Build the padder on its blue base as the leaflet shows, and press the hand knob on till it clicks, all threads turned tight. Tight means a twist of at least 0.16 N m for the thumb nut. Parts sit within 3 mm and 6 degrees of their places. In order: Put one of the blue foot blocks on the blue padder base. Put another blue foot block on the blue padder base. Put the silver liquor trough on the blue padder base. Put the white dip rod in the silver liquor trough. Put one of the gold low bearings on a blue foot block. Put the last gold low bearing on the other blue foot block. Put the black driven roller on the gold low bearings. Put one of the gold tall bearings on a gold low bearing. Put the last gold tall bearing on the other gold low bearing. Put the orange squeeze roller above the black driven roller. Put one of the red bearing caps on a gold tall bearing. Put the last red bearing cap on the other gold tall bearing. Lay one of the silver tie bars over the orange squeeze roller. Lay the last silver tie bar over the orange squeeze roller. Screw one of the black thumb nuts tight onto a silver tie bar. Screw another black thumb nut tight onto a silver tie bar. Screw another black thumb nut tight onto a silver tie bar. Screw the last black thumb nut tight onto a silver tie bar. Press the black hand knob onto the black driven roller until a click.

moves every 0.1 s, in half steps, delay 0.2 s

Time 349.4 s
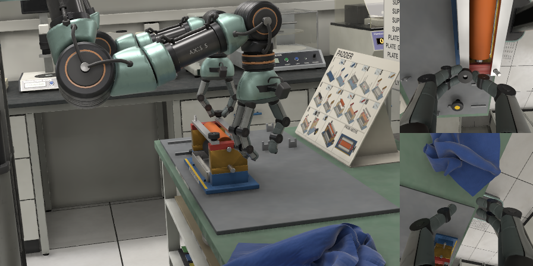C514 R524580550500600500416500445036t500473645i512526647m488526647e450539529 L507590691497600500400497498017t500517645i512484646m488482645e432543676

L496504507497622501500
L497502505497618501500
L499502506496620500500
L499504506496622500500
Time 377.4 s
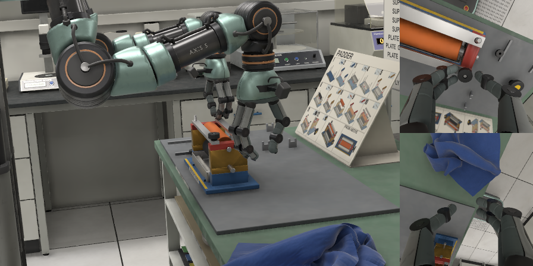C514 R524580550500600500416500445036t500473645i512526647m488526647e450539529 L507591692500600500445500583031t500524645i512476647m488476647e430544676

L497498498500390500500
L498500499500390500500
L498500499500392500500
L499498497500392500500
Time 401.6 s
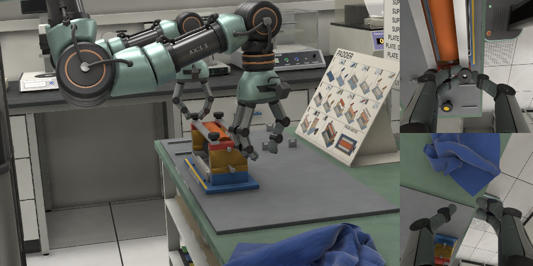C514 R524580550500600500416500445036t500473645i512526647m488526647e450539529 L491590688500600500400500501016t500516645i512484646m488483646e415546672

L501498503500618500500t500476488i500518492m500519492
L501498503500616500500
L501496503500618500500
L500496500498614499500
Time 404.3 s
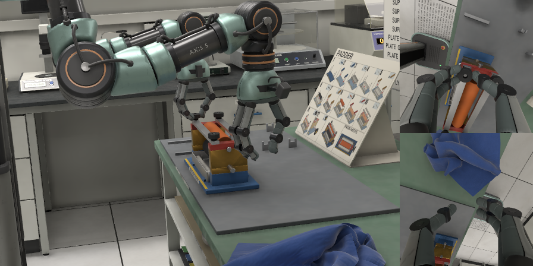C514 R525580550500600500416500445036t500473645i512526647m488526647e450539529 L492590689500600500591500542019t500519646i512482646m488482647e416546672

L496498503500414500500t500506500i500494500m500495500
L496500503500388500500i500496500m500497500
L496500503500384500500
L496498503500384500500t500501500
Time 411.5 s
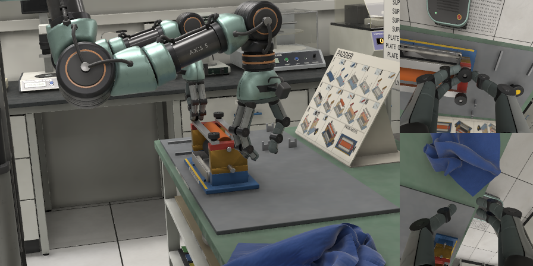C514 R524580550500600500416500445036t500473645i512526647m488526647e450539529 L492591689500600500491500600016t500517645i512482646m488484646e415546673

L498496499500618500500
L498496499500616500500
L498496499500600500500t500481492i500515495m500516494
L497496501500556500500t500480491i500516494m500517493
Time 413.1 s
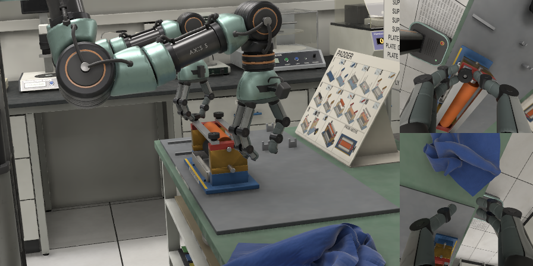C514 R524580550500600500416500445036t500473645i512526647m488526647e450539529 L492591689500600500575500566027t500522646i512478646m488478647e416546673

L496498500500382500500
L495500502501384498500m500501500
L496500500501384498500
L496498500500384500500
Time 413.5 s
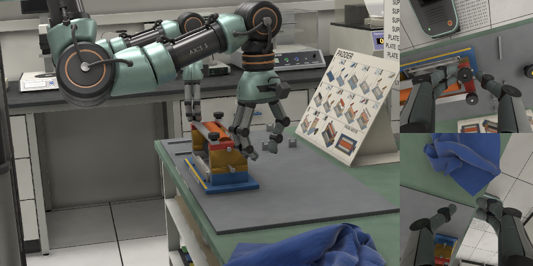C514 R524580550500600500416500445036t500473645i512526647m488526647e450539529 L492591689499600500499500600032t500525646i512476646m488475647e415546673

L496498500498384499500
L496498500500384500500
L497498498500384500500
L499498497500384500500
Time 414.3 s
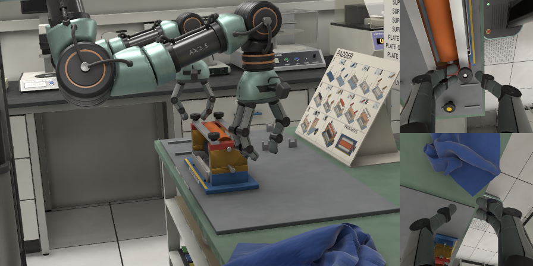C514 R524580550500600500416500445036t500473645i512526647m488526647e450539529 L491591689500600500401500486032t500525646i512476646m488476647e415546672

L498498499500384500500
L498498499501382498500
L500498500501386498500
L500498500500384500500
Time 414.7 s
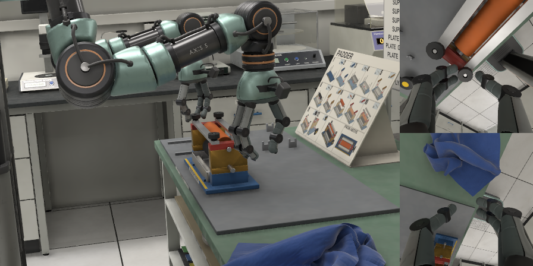C514 R524580550500600500416500445036t500473645i512526647m488526647e450539529 L492591688500600500454500411032t500525646i512476646m488476647e415546672

L500498500500384500500
L499500502500384500500
L501500503500386500500
L501498503500384500500
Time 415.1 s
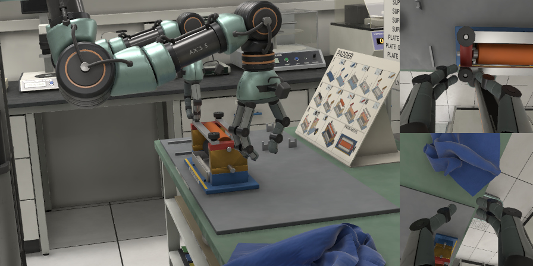C514 R524580550500600500416500445036t500473645i512526647m488526647e450539529 L492591688500600500526500403032t500525646i512476646m488476647e415546672

L499498502500382500500
L499498502500384500500
L499498502500390500500
L499498502500430500500
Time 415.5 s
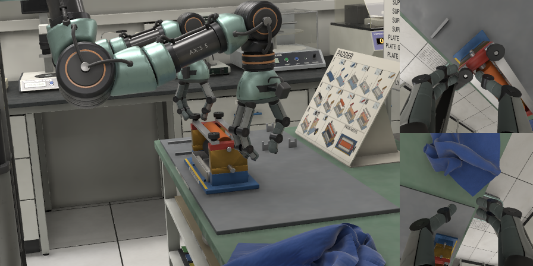C514 R524580550500600500416500445036t500473645i512526647m488526647e450539529 L492591689500600500589500455032t500525646i512476646m488476647e416546672

L497498501500474500500
hold
hold
Lt500496500i500504500m500505500
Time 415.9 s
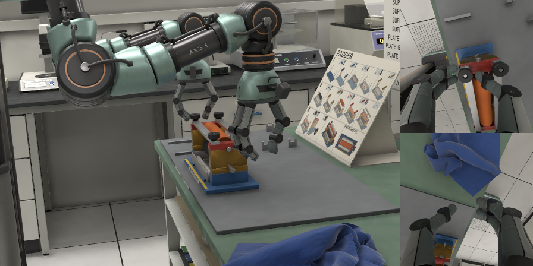C514 R524580550500600500416500445036t500473645i512526647m488526647e450539529 L492591689500600500600500496032t500525646i512476646m488476647e416546673

Lt500495500
Lt500495500i500504500m500506500
L498500499t500495500i500504500m500506500
Lt500495500i500504500m500506500
Lt500500499i500504501m500501500
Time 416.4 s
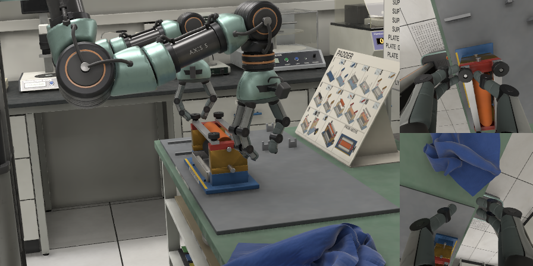C514 R524580550500600500416500445036t500473645i512526647m488526647e450539529 L492591689500600500600500496023t500521646i512480646m488481647e416546672

Lt500499499i500499500m500502499
Lt500489496i500506498m500509497
Lt500479492i500513495m500517494
Lt500473488i500519492m500522491
L497498501500508500500t500475488
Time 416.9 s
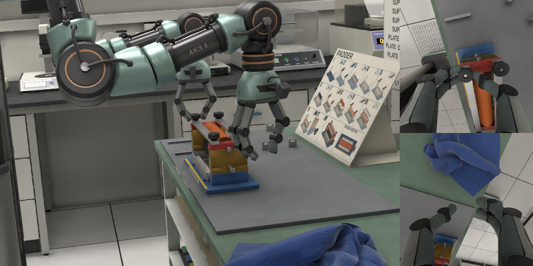C514 R524580550500600500416500445036t500473645i512526647m488526647e450539529 L492591689500600500600500496019t500518645i512483646m488482647e416546672

L497498498500548500500
L497498498501590498500m500522491
L497498498501612498500t500477489i500516493m500521491
L497496498500616500500t500476489i500517493m500522491
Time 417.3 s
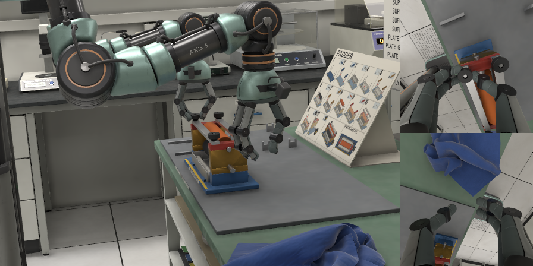C514 R525580550500600500416500445036t500473645i512526647m488526647e450539529 L492591688500600500596500473017t500517645i512484646m488483647e416546672

L496496500500618500500
L496498500500616500500t500476488
L496498500500614500500
L496496500500616500500
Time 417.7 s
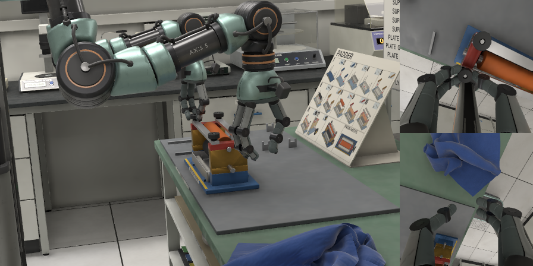C514 R525580550500600500416500445036t500473645i512526647m488526647e450539529 L492591688500600500544500410017t500517645i512484646m488483647e416546672

L495496502498616499500
L495496502498616499500
L495496502500618500500
L495496502500616500500
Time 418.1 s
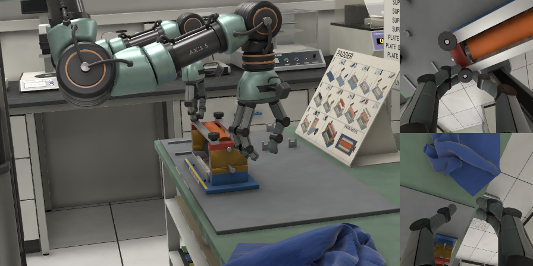C514 R525580550500600500416500445036t500473645i512526647m488526647e450539529 L492591688500600500462500408017t500517645i512484646m488483647e415546672

L496496503500616500500
L496496503500616500500
L496496503500618500500
L496496503500616500500
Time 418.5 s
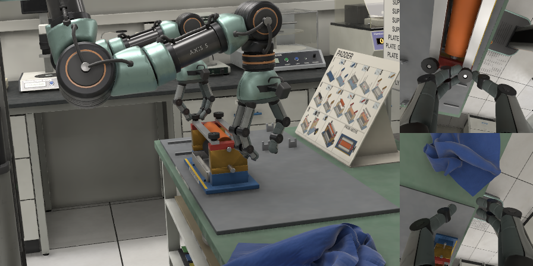C514 R525580550500600500416500445036t500473645i512526647m488526647e450539529 L491591688500600500403500478017t500517645i512484646m488483647e415546672

L498496503500614500500
L498496503500618500500
L499496502500616500500
L499496502500618500500
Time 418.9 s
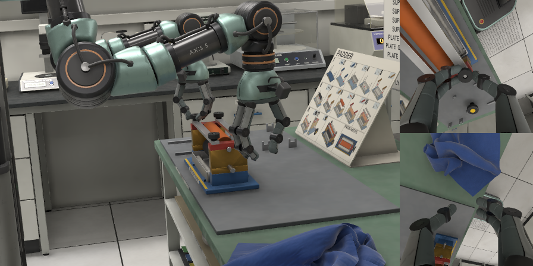C514 R525580550500600500416500445036t500473645i512526647m488526647e450539529 L491591689500600500413500549017t500517645i512484646m488483647e414546672

L499496502500618500500
L499496502500618500500
L500496500500618500500
L500496500500616500500
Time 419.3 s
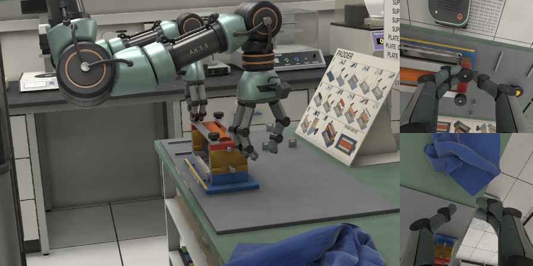C514 R524580550500600500416500445036t500473645i512526647m488526647e450539529 L492591689500600500490500599017t500517645i512484646m488483647e415546673

L500496500500616500500
L500496500500616500500
L498496499500616500500
L498496499500582500500
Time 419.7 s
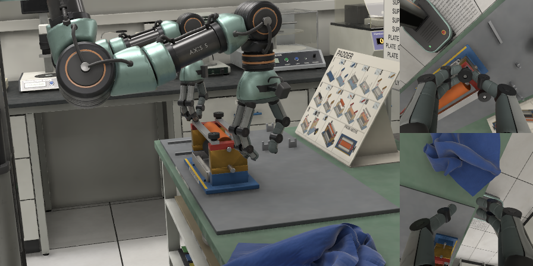C514 R524580550500600500416500445036t500473645i512526647m488526647e450539529 L492591689500600500560500580017t500517645i512484646m488483647e415546673

L498496499500538500500
hold
hold
hold
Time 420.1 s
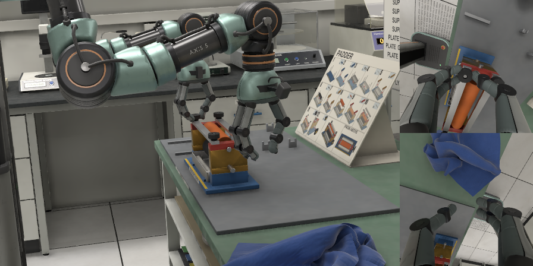C514 R525580550500600500416500445036t500473645i512526647m488526647e450539529 L492591689499600500590501543017t500517645i512484646m488483647e416546673

hold
L498494499
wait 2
L498494499501502498500t500484493i500512495m500515494
Lt500496499i500503499m500504499
Lt500501500i500499500m500499500
L497496501500494500500t500502500i500498500m500498500
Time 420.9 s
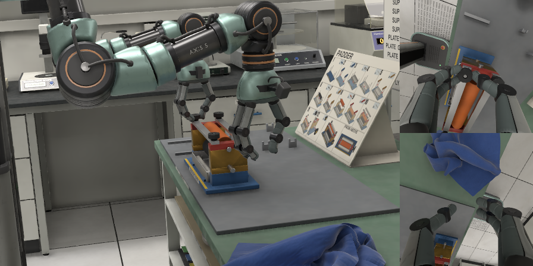C514 R524580551500600500416500445036t500473645i512526647m488526647e450539529 L492591689500600500590500543017t500518645i512484646m488482647e416546672

L497498501500454500500t500503500i500497500m500497500
L497498501500410500500t500505500i500495500m500494500
L495498502500388500500i500494500m500495499
L495500502500382500500i500494500m500497499
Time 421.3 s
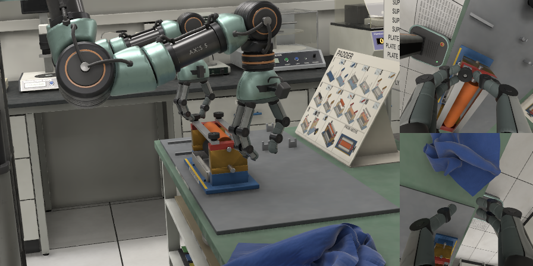C514 R524580550500600500416500445036t500473645i512526647m488526647e450539529 L492591689500600500578500562024t500521646i512481646m488479647e416546673

L495500502500380500500i500498500
L495500502500380500500
L496498500500384500500
L496498500500384500500
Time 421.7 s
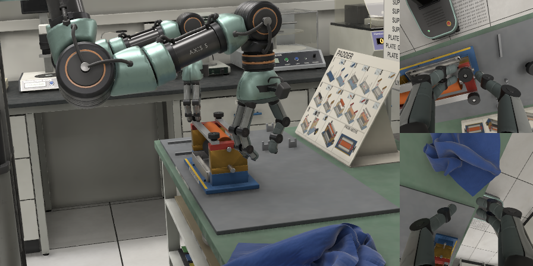C514 R524580550500600500416500445036t500473645i512526647m488526647e450539529 L492591689500600500504500600032t500525646i512475646m488476647e415546673

L496498500500384500500
L496500500500384500500
L497498498500380500500
L497498498498380499500
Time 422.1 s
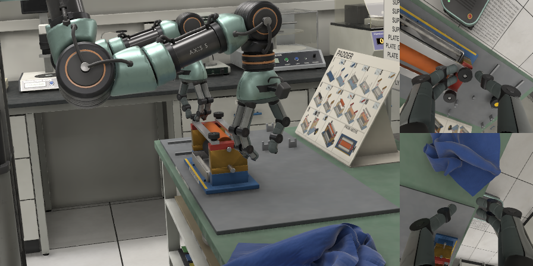C514 R524580550500600500416500445036t500473645i512526647m488526647e450539529 L491591689500600500428500569032t500525646i512476646m488476646e415546672

L498498499501382498500
L498500499500384500500
L499498497500380500500
L498498499500380500500
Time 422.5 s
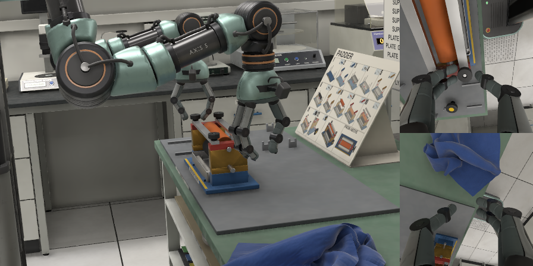C514 R524580550500600500416500445036t500473645i512526647m488526647e450539529 L491591688500600500402500480032t500525646i512476646m488476646e415546672

L498498499500380500500
L500498500500382500500
L500498500501382498500
L500500500501380498500
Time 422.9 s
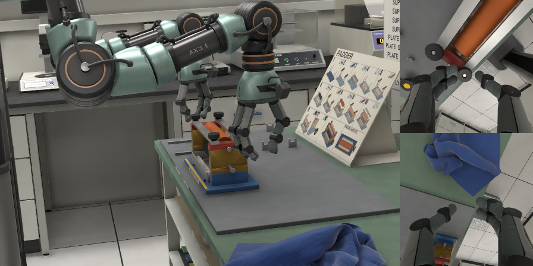C514 R524580550500600500416500445036t500473645i512526647m488526647e450539529 L491591688500600500443500418032t500525646i512476646m488476646e415546672

L500500500500382500500
L500498500500382500500
L499498502500382500500
L499498502500388500500
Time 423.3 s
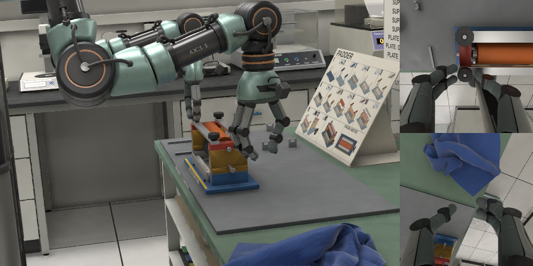C514 R524580550500600500416500445036t500473645i512526647m488526647e450539529 L492591688500600500525500403032t500525646i512476646m488476646e415546671

L499498502500428500500
hold
L497498501501496498500
hold
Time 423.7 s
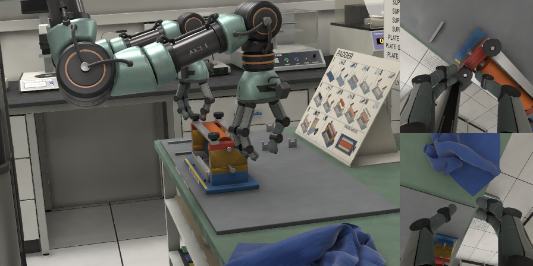C514 R524580550500600500416500445036t500473645i512526647m488526647e450539529 L492591688500600500578500437032t500525646i512476646m488476646e416546671

hold
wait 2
L499500502
L499502502
hold
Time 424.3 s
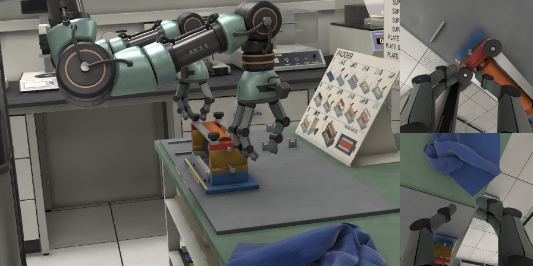C514 R524580550500600500416500445036t500473645i512526647m488526647e450539529 L492591688500600501578500437032t500525646i512476646m488476646e415546671

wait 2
Lt500495500i500505500m500505500
hold
Lt500495500
Lt500495500i500505500m500505500
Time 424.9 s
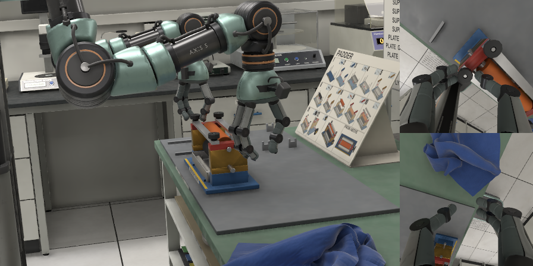C514 R524580550500600500416500445036t500473645i512526647m488526647e450539529 L492591688500600501578500437028t500523646i512478646m488477647e415546671

Lt500495500i500505500m500505500
Lt500499500i500500501m500505500
Lt500495498i500503499m500503499
Lt500485494i500511496m500510496
Lt500477489i500518493m500516493
Lt500481492i500514495m500513495
L497498501500524500500i500514495
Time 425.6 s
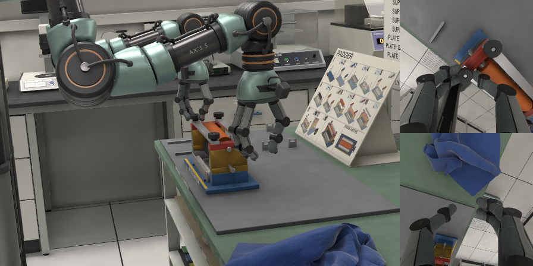C514 R524580550500600500416500445036t500473645i512526647m488526647e450539529 L492591688500600501578500437019t500518646i512481647m488483647e415546671

L497498501500566500500t500482492i500514495m500513495
L496498503500596500500t500481492i500515495
L495498502500606500500m500514495
L495498502500610500500
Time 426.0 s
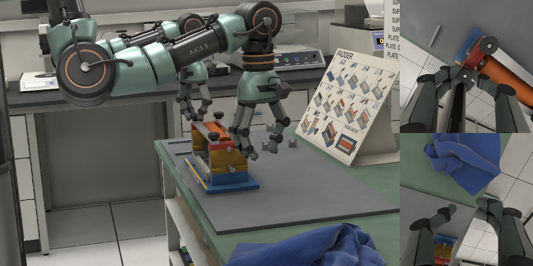C514 R524580550500600500416500445036t500473645i512526647m488526647e450539529 L492591688500600501562500422017t500517645i512482646m488483646e415546671

L496498503500610500500t500478490i500517493m500516494
L496498503500606500500t500476488i500519492m500517493
L496498503500606500500t500475488m500518493
L496498503500610500500
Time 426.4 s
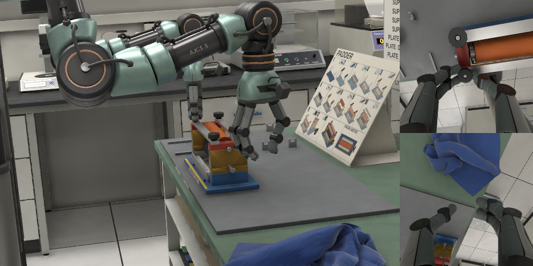C514 R525580550500600500416500445036t500473645i512526647m488526647e450539529 L492591688500600500489500401017t500517645i512483646m488484646e415546671

L496496503500610500500
L498496503500610500500
L498498503500608500500
L498498503500608500500
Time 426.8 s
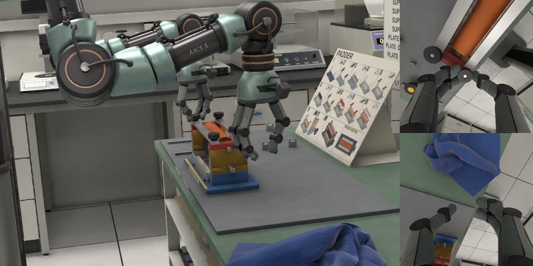C514 R524580550500600500416500445036t500473645i512526647m488526647e450539529 L492591688500600500422500438016t500517645i512483646m488484646e414546672

L498496503500608500500
L498496503500608500500
L500496504500610500500
L499496502500586500500
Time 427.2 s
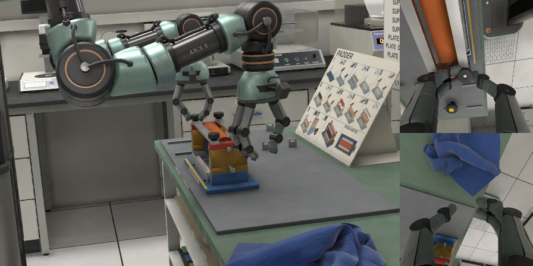C514 R524580550500600500416500445036t500473645i512526647m488526647e450539529 L491591689500600500401500511016t500516645i512483646m488484646e414546672

L499496502500542500500
L499496502500512500500
hold
hold
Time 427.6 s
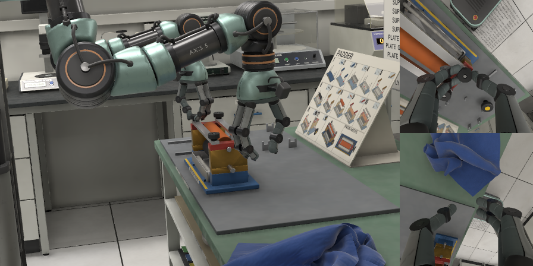C514 R524580550500600500416500445036t500473645i512526647m488526647e450539529 L492591689500600500423500564016t500516645i512483646m488484646e414546673

L499496502500548500500
L499496502500594500500
L499498502500616500500
L498498499500610500500
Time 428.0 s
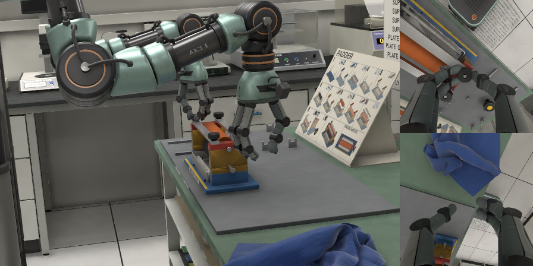C514 R524580550500600500416500445036t500473645i512526647m488526647e450539529 L492591689500600500432500573016t500516645i512483646m488484646e415546673

L497498498500570500500i500522491m500516493
L490498497500530500500i500525490m500512494
hold
hold
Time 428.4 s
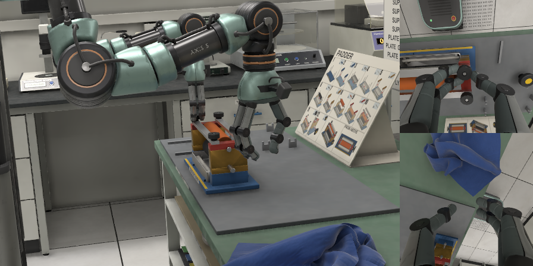C514 R525580550500600500416500445036t500473645i512526647m488526647e450539529 L493591689501600500497500600013t500515645i512480647m488489645e415546673

R506508526502480501500t500496500i500505500m500504500 L488496500t500483492i500520493m500507497
R518520554505460503500t500487500i500513500m500512500 Lt500494498i500507498m500502499
R528528577506446506500t500482500i500519500m500518500 L488494500t500501500i500499500m500499500
R532532591506436506500t500485500i500515500 L488490500t500502500i500498500m500498500
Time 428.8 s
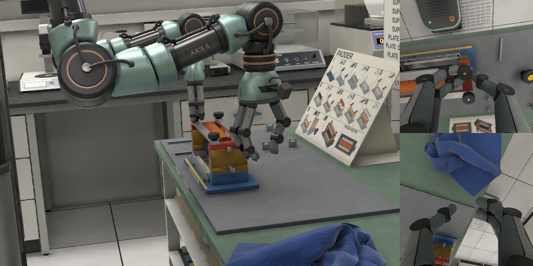C514 R525581552500600500419500441037t500472645i512526647m488527647e450540531 L493591689501600500498500600013t500515645i512480647m488489645e415546673

R533534596506430506500 L488472500t500503500i500497500m500497500
R535536597505428507500 L487450502t500504500i500497500m500497499
R534536595502430508500 L490446517t500509500i500493499m500490499
R535536593502432508500 L497456535t500508500i500497499m500489500
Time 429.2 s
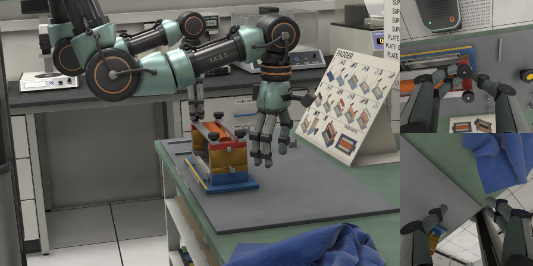C514 R533590573493600503459500409072t500455645i512544647m488544647e461541558 L493588690501600500498500600020t500518645i512476647m488485646e415546673

R532530582502440505500 L497474546t500506500i500499499m500491501
R523522561500456504500 L495490545499500502500i500502500
R509512533501476503500 L496496528
R500502509 L495496509t500501500
